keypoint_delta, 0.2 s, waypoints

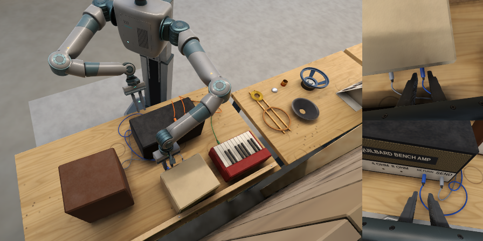R -169 1086 766, 27 82 -51, -88 -1 -48, 28. L 12 1089 400, 8 99 -12, -85 1 -52, 28. Base. Camera 1168, 6 84 54, 100 -8 0

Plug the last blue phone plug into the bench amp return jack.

R500500500 L500523500500499500500499500 B500500500
